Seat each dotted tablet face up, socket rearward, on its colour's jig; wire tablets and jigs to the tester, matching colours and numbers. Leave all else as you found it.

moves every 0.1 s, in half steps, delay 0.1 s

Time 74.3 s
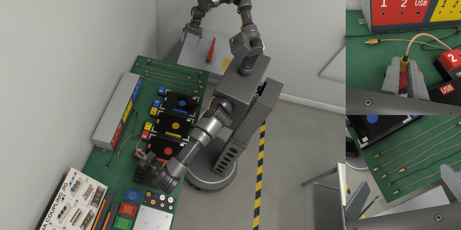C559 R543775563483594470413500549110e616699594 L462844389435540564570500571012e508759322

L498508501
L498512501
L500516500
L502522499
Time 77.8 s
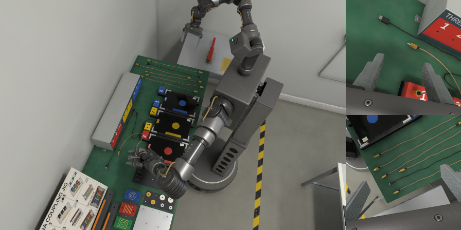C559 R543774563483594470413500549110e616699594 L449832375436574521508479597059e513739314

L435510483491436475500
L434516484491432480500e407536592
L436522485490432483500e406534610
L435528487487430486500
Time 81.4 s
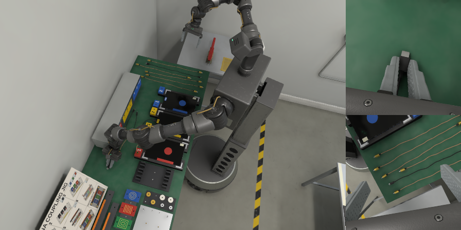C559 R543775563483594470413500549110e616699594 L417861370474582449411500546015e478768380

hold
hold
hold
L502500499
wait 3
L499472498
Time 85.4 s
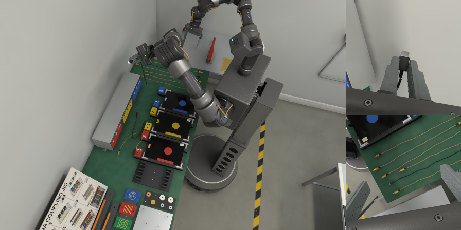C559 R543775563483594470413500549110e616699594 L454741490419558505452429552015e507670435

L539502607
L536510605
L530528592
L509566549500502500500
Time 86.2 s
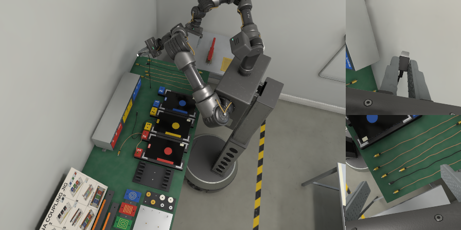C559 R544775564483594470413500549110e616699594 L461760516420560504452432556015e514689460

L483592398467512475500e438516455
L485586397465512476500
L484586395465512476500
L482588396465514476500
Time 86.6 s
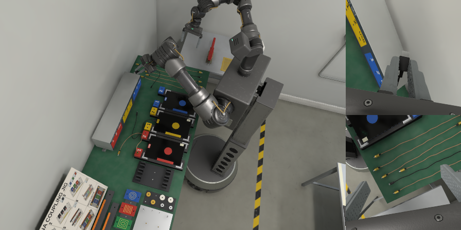C559 R543774563483594470413500549110e616699594 L457779495430572496448454572015e501693451

L480588395468514477500
L482586396470518481500
L484582395473520484500
L485582397476524486500
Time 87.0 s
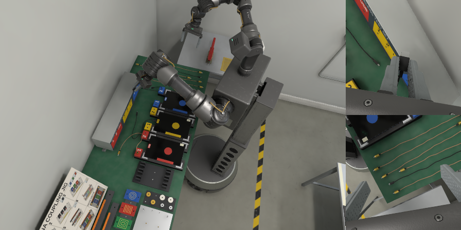C559 R543775563483594470413500549110e616699594 L454797474441579485452480585015e490700442

L485582397479528487500e442558423
L486582399485532491500e438570405
L484582400489536496500e440576384
L486582404495542498500e445588358
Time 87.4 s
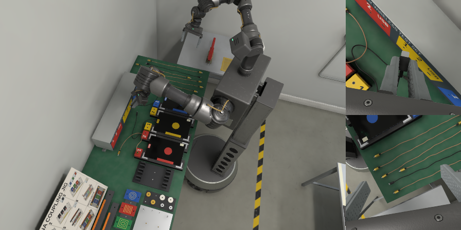C559 R543775563483594470413500549110e616699594 L451814454445582484468497595015e479712426

L487580407497544499500e457602324
L485578417500546500500e474608304
L478578427500544500500e499604301
L464574455503540501500e520588338
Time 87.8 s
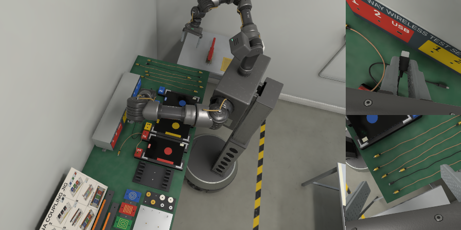C559 R543775563483594470413500549110e616700594 L448831435444583498498501600015e470731394

L452568480503536501500e524566393
L445550505502526504500e512536453
L448530516501516502500e505522491
L468514516503508501500e501510502
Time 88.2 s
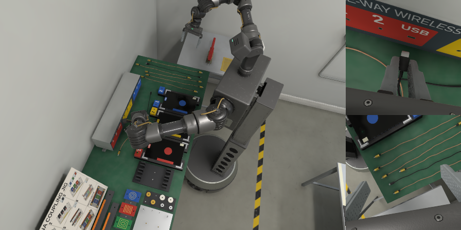C559 R543774563483594470413500549110e616699594 L440845428444582512522501598015e474745371

hold
hold
hold
hold
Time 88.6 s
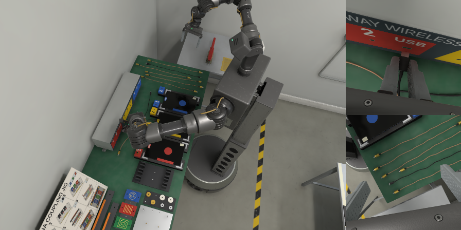C559 R543775563483594470413500549110e616699594 L435847430444582515525500597015e474747371

hold
hold
L499500503
L501500502
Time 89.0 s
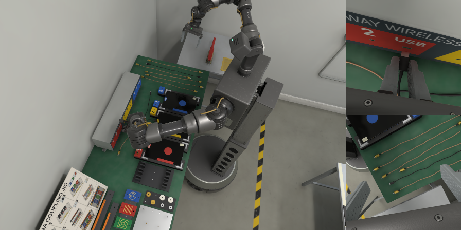C559 R543775563483594470413500549110e616699594 L435847430445582515525500597015e474746371

hold
hold
hold
hold
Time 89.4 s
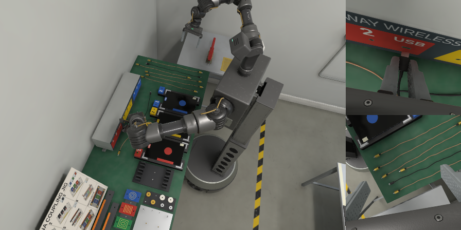C559 R543775563483594470413500549110e616699594 L436847431445582515525500597015e474747371

hold
hold
hold
hold
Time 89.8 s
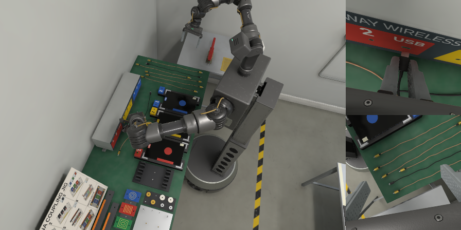C559 R543775563483594470413500549110e616699594 L436847431445582515525500597015e474747371

hold
hold
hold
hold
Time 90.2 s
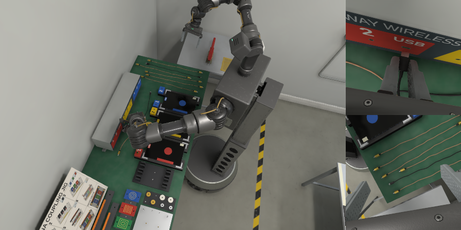C559 R543775563483594470413500549110e616699594 L436847431445582515525500597015e474747371

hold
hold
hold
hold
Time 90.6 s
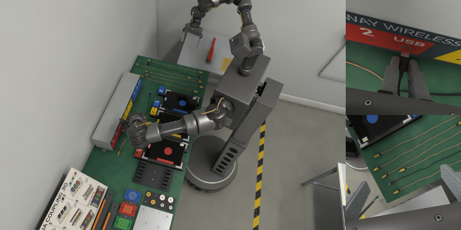C559 R543775563483594470413500549110e616699594 L436847431445582515525500597015e474747371

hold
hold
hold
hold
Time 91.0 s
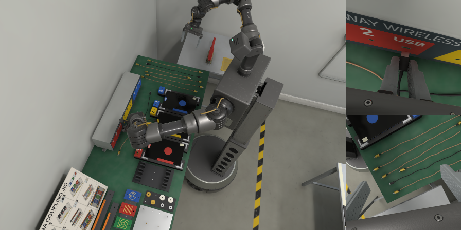C559 R543775563483594470413500549110e616699594 L436847431445582515525500597015e474747371

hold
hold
L496500502
L491500504
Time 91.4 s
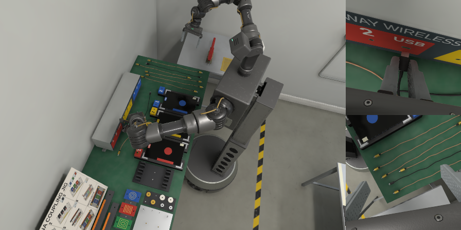C559 R543775563483594470413500549110e616699594 L436847431445582515525500597015e474747371

L486500504
L485500505
L480500504
L473498508500500500500
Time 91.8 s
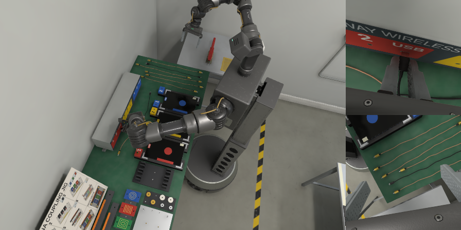C559 R543775563483594470413500549110e616699594 L434847431445582515525500597015e473747372

L469500509
L465500511
hold
hold
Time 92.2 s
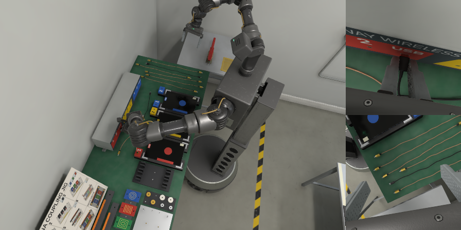C559 R544774563483594470413500549110e616699594 L433847431447584514526500597015e473747374

R495502502 L487500506
L499500503
L501500502
R496502500 L500500500
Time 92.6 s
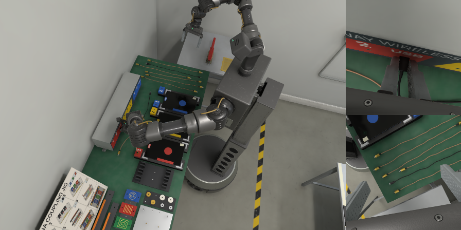C559 R544774563483594470413500549110e617700594 L432847432446583514525500597015e473747373

R500500500
hold
hold
L499498503500500500510
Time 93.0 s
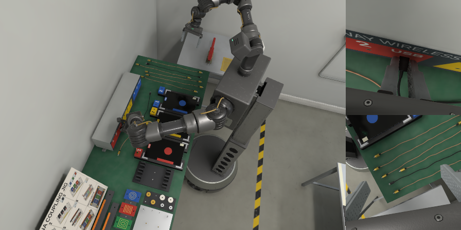C559 R544774563483594470413500549110e616699594 L432847432445582514525500597015e473747373

hold
hold
hold
L508490499
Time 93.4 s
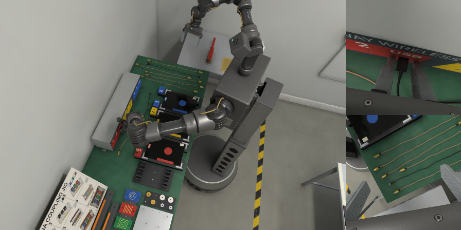C559 R543775563483594470413500549110e616699594 L431847432445582514525500597025e473747373

L522472495
L534452502497512497513
L543442518490528493500
L548450538487544490500e494450505
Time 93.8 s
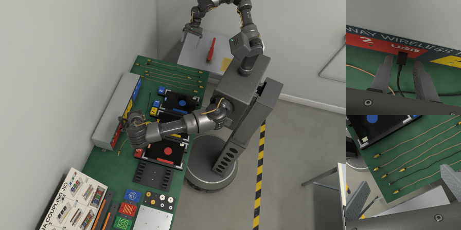C559 R543775563483594470413500549110e616699594 L435842432446583515528500596038e473744370

L545472552485554487500
L542496560485560487500
L537508564488562488500
L537514563491562489500
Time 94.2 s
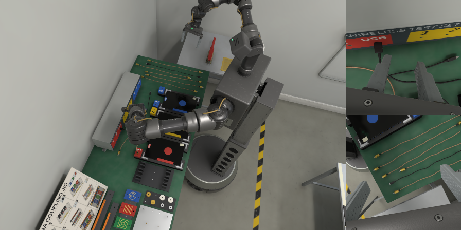C559 R544774563483594470413500549110e616699594 L445835441460588524560506580038e472736374

L535518563494562492500
L534524566497562493500
L531530565499562494500e497528538
L526534563502562495500e499532538
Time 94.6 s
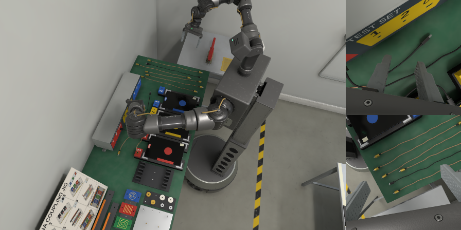C559 R543774563483594470413500549110e616699594 L452839454478592533588504546038e471737382

L522540560504562494500
L515542553505554496500
L505544541505540498500
L499534527506524499500
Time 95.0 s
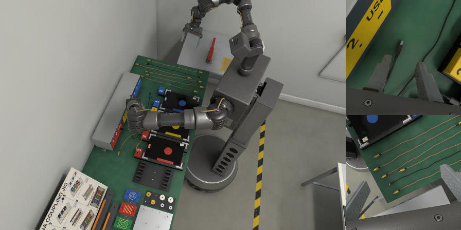C559 R543774563483594470413500549110e616700594 L456847467498592540600500506038e471744392

L499518512
hold
L501498497500500500500
hold
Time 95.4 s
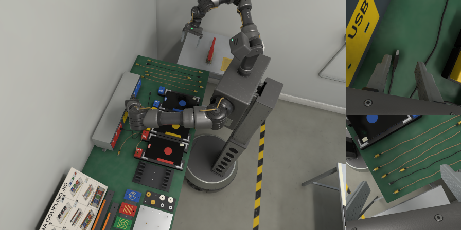C559 R543775563483594470413500549110e616700594 L456852470502591542600500495038e471748396

hold
hold
hold
L499500498
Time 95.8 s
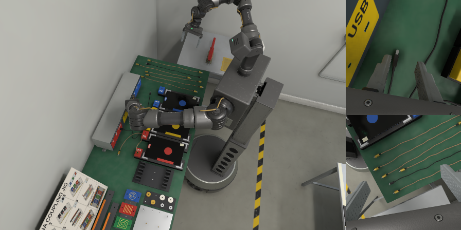C559 R543775563483594470413500549110e616700594 L456851470503591542600500495038e471748396

hold
hold
hold
L502518499
L501534497500502500500
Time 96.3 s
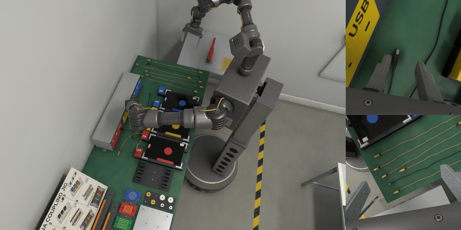C559 R543775563483594470413500549110e616700594 L456851470502591542600500495038e471748395

L503544497
L500536500
L500522500
hold
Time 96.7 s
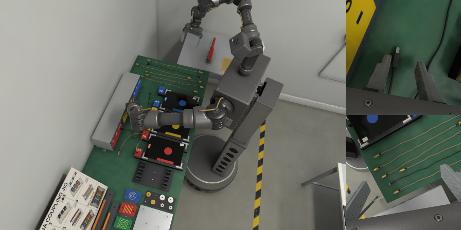C559 R543775563483594470413500549110e616700594 L456859470503591542600499494038e472753397

L506496499
L514490498500500500487
L514486498
L511484500
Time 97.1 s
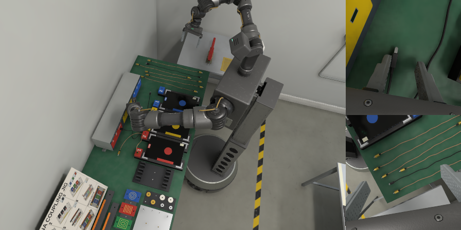C559 R543775563483594470413500549110e616700594 L457859470503591542600500494038e472753397

L496476502
L483472501
L485478500
hold
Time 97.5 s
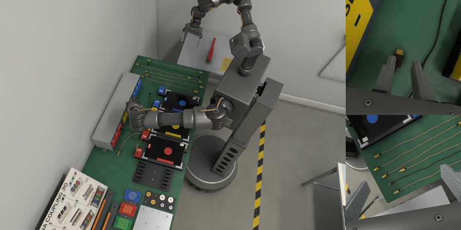C559 R543775563483594470413500549110e616700594 L457854470503591542600500494025e472750396

L500498500
hold
hold
R500500500
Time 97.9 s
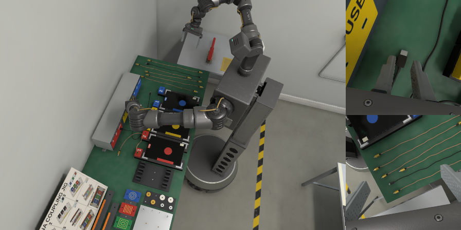C559 R543775563483594470413500549110e616700594 L456853470503591542600499494025e472749396

hold
hold
hold
hold
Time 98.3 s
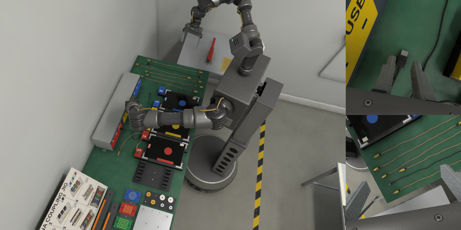C559 R543775563483594470413500549110e616700594 L456853470503591542600499494025e472749396

hold
L500506500509504500500
L500512500517510499500
L501522497523514498500
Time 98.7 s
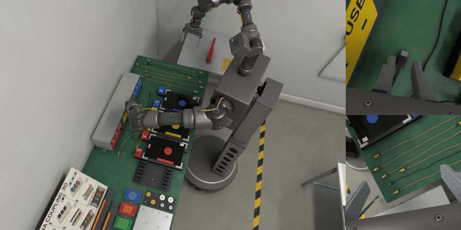C559 R543775563483594470413500549110e616700594 L456854470503590544600500493025e472750395

L500522500525516498500
L501530497517510499500
L500528500508504499500
L503520501
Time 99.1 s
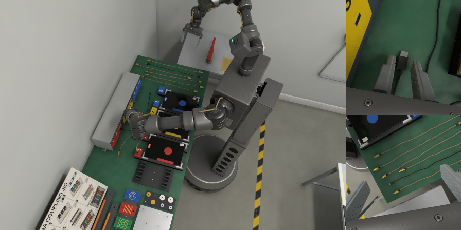C559 R543774563483594470413500549110e616700594 L456858469509582556599500484025e473757390

hold
L500502500
L499500498500500500475
hold
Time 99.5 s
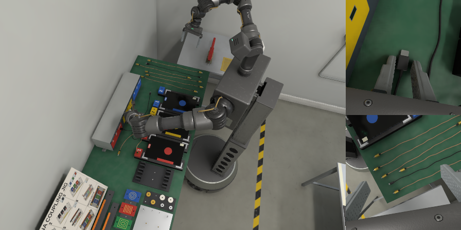C559 R543775563483594470413500549110e616700594 L456861470510582557599500483025e474759391

L500500500
hold
hold
hold
L501476502498494501500
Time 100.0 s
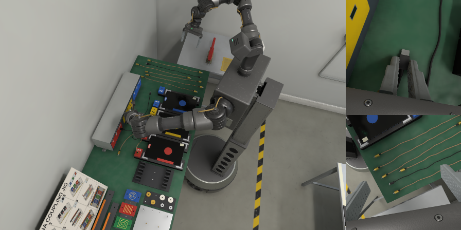C559 R543775563483594470413500549110e616700594 L456861470510582557599500483015e474759391

L501452502496486500500
L501444506490466498500
L501452508485450496500e492462492
L500462511486440498500e493470510
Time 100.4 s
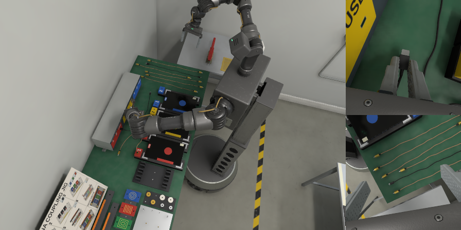C559 R543775563483594470413500549110e616700594 L456854470504584555600499495015e473754388

L501470513488436499500
L502478514491434500500
L499482512494432501500
L497484512497432503500
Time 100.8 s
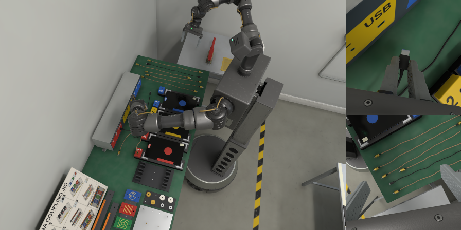C559 R543775563483594470413500549110e616699594 L457847472483588544592499538015e472750390

L497486512498434505500
L497490512501434508500
L492494512504434509500
L488502512507436510500e513522569
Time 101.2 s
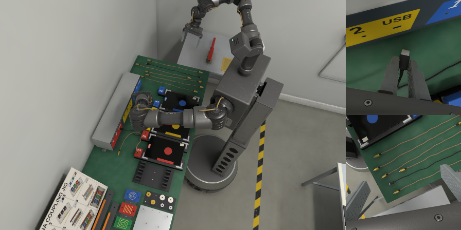C559 R543774563483594470413500549110e616699594 L456844475462587531565502576015e472752400

L480506513508440512500
L471514513507456510500
L464516514505474506500
L475512507502488504500
